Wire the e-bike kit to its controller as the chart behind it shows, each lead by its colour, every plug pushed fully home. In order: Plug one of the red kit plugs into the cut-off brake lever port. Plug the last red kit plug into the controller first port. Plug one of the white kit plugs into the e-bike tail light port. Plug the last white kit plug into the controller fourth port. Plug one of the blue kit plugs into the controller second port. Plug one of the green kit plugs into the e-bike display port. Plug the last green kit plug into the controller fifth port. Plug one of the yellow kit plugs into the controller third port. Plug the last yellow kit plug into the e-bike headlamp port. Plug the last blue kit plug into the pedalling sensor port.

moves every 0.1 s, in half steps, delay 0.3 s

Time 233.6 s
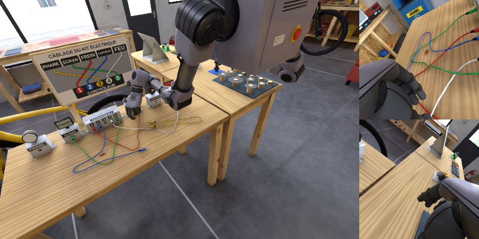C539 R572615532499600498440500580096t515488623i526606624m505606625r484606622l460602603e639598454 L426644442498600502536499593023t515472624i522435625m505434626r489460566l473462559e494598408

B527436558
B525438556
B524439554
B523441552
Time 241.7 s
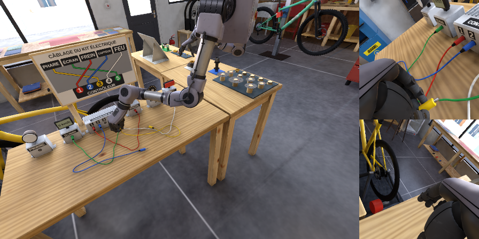C539 R505615597499600498409500542096t515488623i526606624m505606625r484606622l460602603e603598566 L404649419499600502581500558007t515466624i521443625m505445625r488457555l472460550e509601415

hold
hold
hold
Lt502489497
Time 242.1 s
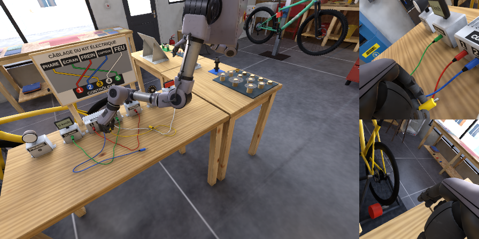C539 R495615597499600498409500542096t515488623i526606624m505606625r484606622l460602603e589598565 L394649419499600502581499558007t515466624i521443625m505445625r488457555l472460550e495601414

hold
hold
L485508516
L471518532498500499500
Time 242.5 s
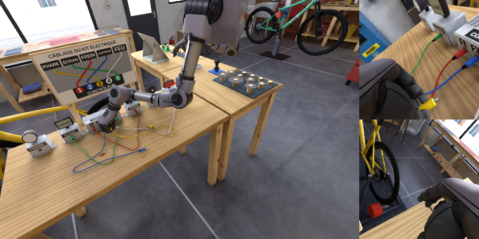C539 R496615597499600498409500542096t515488623i526606624m505606625r484606622l460602603e590598565 L395649419499600502581499558007t515466624i521443625m505445625r488457555l472460550e496601414

L460522547
L457524550498500499500
L456522552
L458518553
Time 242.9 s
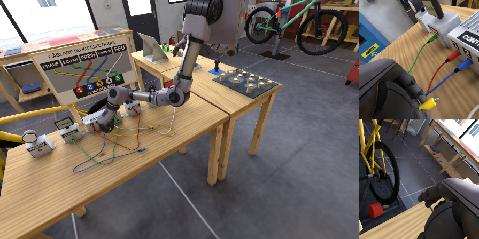C539 R496615597499600498409500542096t515488623i526606624m505606625r484606622l460602603e590598565 L391652423500600501581499558007t516465624i521443625m505445625r488457555l472460550e493601419

L468510543500500500500
L478504530
L487500517
L491500512
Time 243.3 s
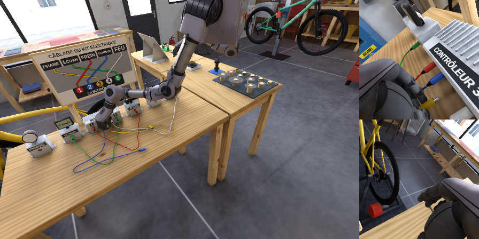C539 R496615597499600498409500542096t515488623i526606624m505606625r484606622l460602603e590598565 L381656435501600501581499558007t516465624i521443625m505445625r488457555l472460550e483599432

L495500507
hold
hold
hold
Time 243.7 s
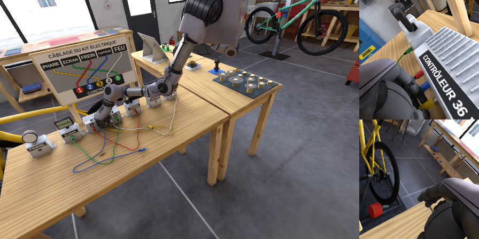C539 R496615597499600498409500542096t515488623i526606624m505606625r484606622l460602603e590598565 L379656439501600501581499558007t516465624i521443625m505445625r488457555l472460550e479597437

hold
hold
hold
L502498501
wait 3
L497502501
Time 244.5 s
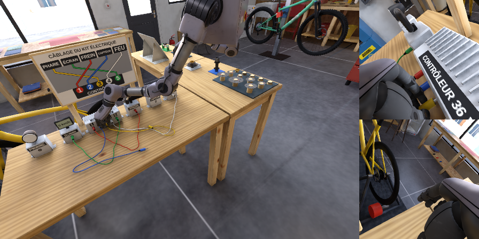C539 R496615597499600498409500542096t515488623i526606624m505606625r484606622l460602603e590598565 L379656439500600501581499558007t516465624i521443625m505445625r488457555l472460550e479597437

L495502502
L496500505
L497500503
L499500502
hold
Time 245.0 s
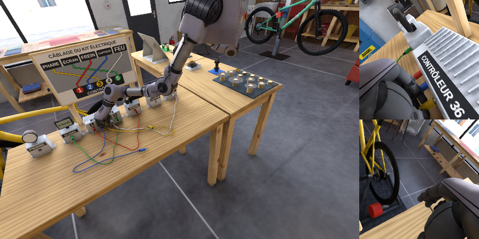C539 R496615597499600498409500542096t515488623i526606624m505606625r484606622l460602603e590598565 L378656439501600501581499558007t516465624i521443625m505445625r488457555l472460550e478596438

hold
hold
L497500501
L497498503
L496498505
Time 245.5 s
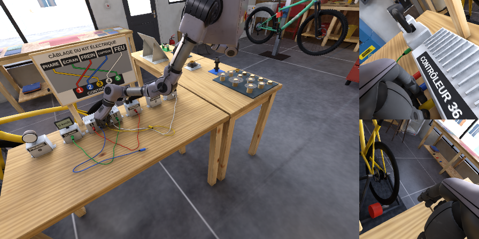C539 R496615597499600498409500542096t515488623i526606624m505606625r484606622l460602603e590598565 L378656439501600501581499558007t516466624i521443625m505445625r488457555l472460550e478596438

L493498506502500501500
hold
Lt501489497i500505499
hold
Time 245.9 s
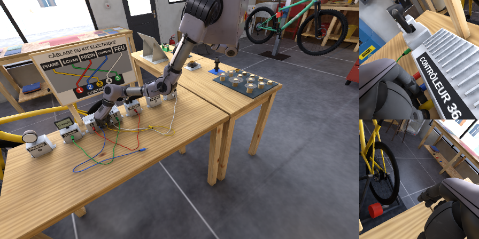C539 R496615597499600498409500542096t515488623i526606624m505606625r484606622l460602603e590598565 L378656440501600501581499558007t515466624i521443625m505445625r488457555l472460550e478596439

hold
L497498507t503485495i500507498m500507497
L496498511t503484494m500508496
L494498515501500503500i499507497
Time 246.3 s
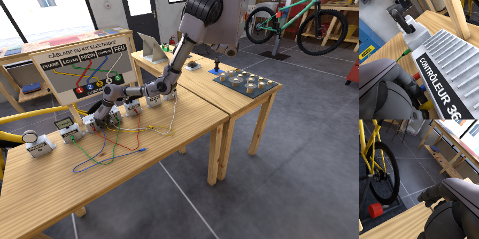C539 R496615597499600498409500542096t515488623i526606624m505606625r484606622l460602603e590598565 L378656440501600501581499558007t514466624i521443626m505444625r488457555l472460550e477596439

L492498516
L492498514
hold
hold
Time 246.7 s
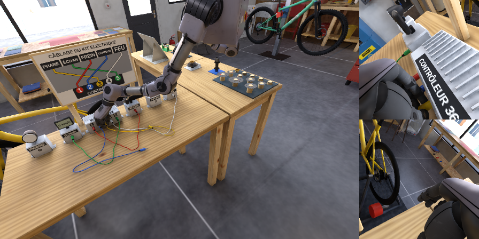C539 R496615596499600498409500542096t515488623i526606624m505606625r484606622l460602603e590598565 L377656440500600501581500558006t514465624i521443626m505444625r488457555l472460550e477596439

L492496514
L491496518504502501500t505482493i499509496m500511494
L488496521t505481492i499510496
L486496525
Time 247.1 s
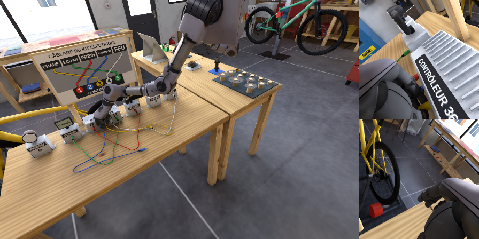C539 R496615596499600498409501542096t515488623i526606624m505606625r484606622l460602603e590598565 L377656440500600501581500558006t514465624i521443625m505444625r488457555l472460550e477595440

L486494525503500503500t506480493i499509497
Lt504481493i499511496m500511495
hold
Lt503487496i499507498m500507497
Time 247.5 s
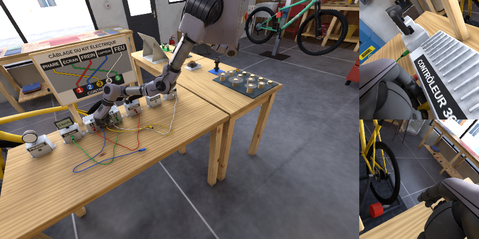C539 R496615596499600497409501542096t515488623i526606624m505606625r484606622l460602603e590598565 L377656441501600501581499558006t513465623i521444625m505444625r488457555l472460550e476595440

Lt502494498i500502499m500503499r500501501l500500501
L500498506t502497499i500499500m500499500r500501502l500501502
L502490501500500500500t502504501i501493501m500493501r500502506l500501504
L504486495t501512503i501487502m500488502r500502508l500500506
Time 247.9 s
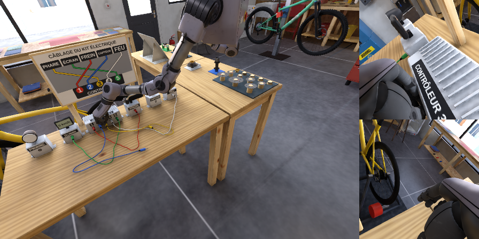C539 R496615596499600498409500542096t515488623i526606624m505606625r484606622l460602603e590598565 L375655443499600502581500558000t514459622i521449624m505449623r488457555l472460550e476595441

L507484488500502500500t500513502i501487501m500487502r500502508l500500506
L515490482t500510502i501490501l500501504
L522494481i500496500l500502503
L516496487i500499500m500499500
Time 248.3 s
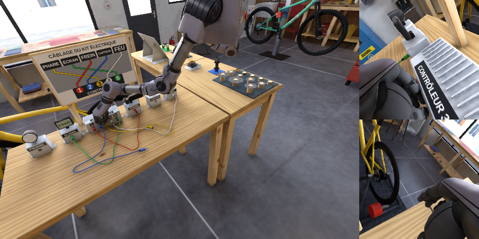C539 R496615597499600498409500542096t515488623i526606624m505606625r484606622l460602603e590598565 L376653442499600502581500558010t515465624i522440625m505440624r489459562l473461555e477595440

L506498496
hold
hold
Lt500498500
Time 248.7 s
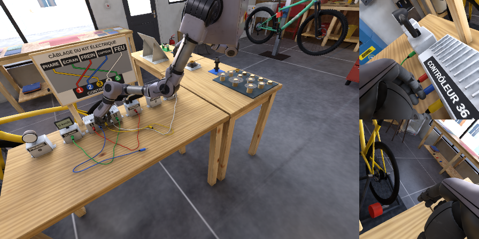C539 R496615597499600498409500542096t515488623i526606624m505606625r484606622l460602603e590598565 L380651439499600502582500558023t515472625i522434625m505434625r489460566l473462559e481598436

Lt500497499
Lt500492498i500503499m500503499r500500499l500500499
L499502502t500499500i500499500m500500501r500500501l500500501
L495524507507498505500t500495499i500502500m500502499r500500499l500500499
L494542510512496507500t501491497i500504499m500504498r500500497l500500498
L497534507t500503500i500501500m500501500r500500501l500500501
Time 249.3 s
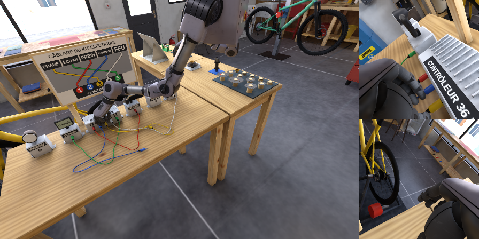C539 R496615597499600498409500542096t515488623i526606624m505606625r484606622l460602603e590598565 L380651439499600502582499558019t515469624i522435625m505435625r489460566l473462559e481598436

Lr500500501l500500501
Lt499509502r500500502
Lt499504501m500497501
Lt500500501m500500501
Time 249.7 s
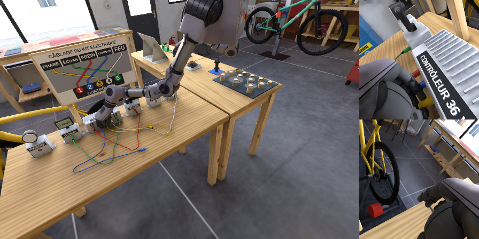C539 R496615597499600498409500542096t515488623i526606624m505606625r484606622l460602603e590598565 L379657441496600508581498559010t516463622i522438624m505438624r489460564l473462558e480597437

Lt500495500i500503500m500504500
Lt500495500
Lt500495500i500504500m500505500
Lt500496500i500504500m500505500
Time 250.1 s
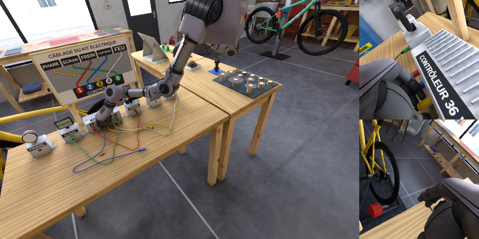C539 R496615597499600498409500542096t515488623i526606624m505606625r484606622l460602603e590598565 L379657441496600508581499559019t515471624i522436625m505438625r489460566l473462560e480598437

Lt500496500i500504500m500499500
Lt500501500i500504501m500499500
Lt500495498i500501499m500503498
Lt501488496i500505498m500508497r500500498l500500498
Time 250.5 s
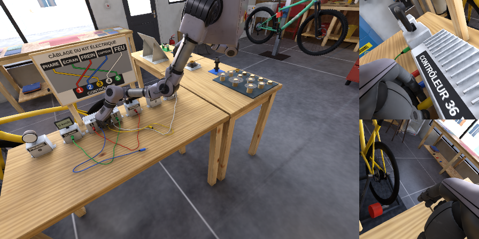C539 R496615597499600498409500542096t515488623i526606624m505606625r484606622l460602603e590598565 L378657441496600508581499559010t515466625i522440625m505442626r489460566l473462560e480597437

Lr500500497
Lt502487496i500506498l500500497
Lt502486496m500507498r500500497
Lr500500497l500500498
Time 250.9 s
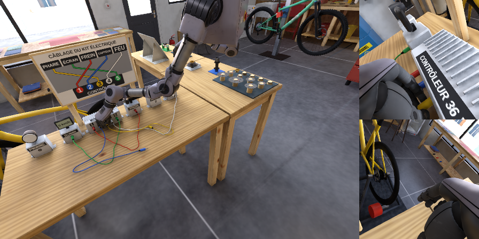C539 R496615597499600498409500542096t515488623i526606624m505606625r484606622l460602603e590598565 L378657441496600508581499559008t515465624i522441625m505443625r489460566l473462559e480597437

Lm500507497l500500498
Lr500500497l500500498
hold
Lr500499497l500499498
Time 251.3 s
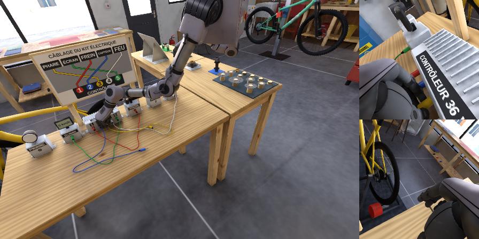C539 R496615597499600498409500542096t515488623i526606624m505606625r484606622l460602603e590598565 L379658441496600507581499559007t515464624i522441625m505443626r489460562l473462556e480598437

L497500501
hold
Lr500499499l500499498
Lt502485494i499507497m500508496
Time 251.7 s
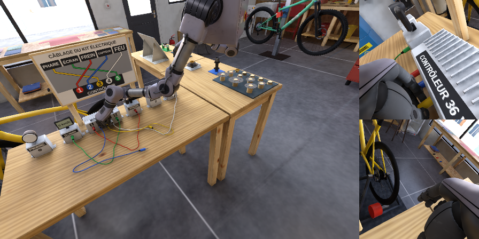C539 R496615597499600498409500542096t515488623i526606624m505606625r484606622l460602603e590598565 L379658441496600507581499559007t515464624i522441625m505443625r488459558l473462554e480598437

Lt502483494i499508497r500499499
Lt502481493i499509497m500509496r500499499l500499499
L497498503498500499500r500499499
L496494505491500495500
L495492507490500494500m500510495
hold
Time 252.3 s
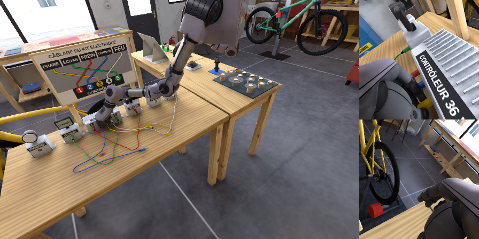C539 R496615597499600498409500542096t515488623i526606624m505606625r484606622l460602603e590598565 L378658441496600507581499559006t515463624i521441625m505443625r488458556l472460551e480597437

L496496505
hold
hold
L495496509t504476489i499512495m500513493
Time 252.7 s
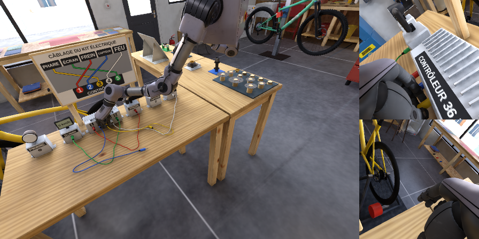C539 R496615596499600498409500542096t515488623i526606624m505606625r484606622l460602603e590598565 L378657441499600502581499559006t514463624i521441625m505443625r488457556l472460551e478596439

L491496512501500503500t504474489i499513495
L489496517503500503500m500514493
L486494520t505475489
L484492524
L482492530505502504500
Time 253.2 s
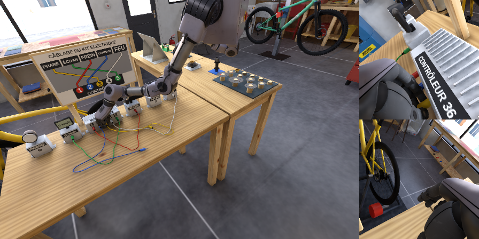C539 R496615596499600498409500542096t515488623i526606624m505606625r484606622l460602603e590598565 L378657441499600502580500559005t514463624i521441625m505443625r488457556l472460551e478596439

hold
Lt505474488i499512495
hold
hold
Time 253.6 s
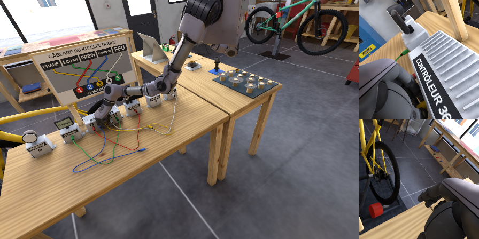C539 R496615596499600498409501542096t515488623i526606624m505606625r484606622l460602603e590598565 L377657442499600502580500560005t513463624i521442625m505443626r488457556l472460551e477595441

L492494514502502501500
L497498507500500500500
L502500501501500498500
L505502498501500498500
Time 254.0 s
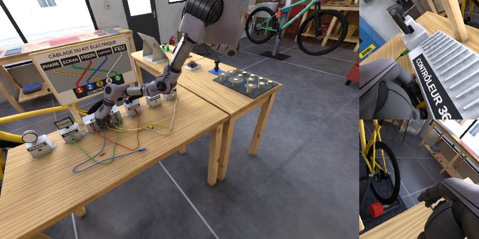C539 R496615596499600497409501542096t515488623i526606624m505606625r484606622l460602603e590598565 L377657442499600502580500559005t513463624i521442625m505443626r488457556l472460551e477595441

hold
L503502499
hold
Lt502482493i499509497m500511495
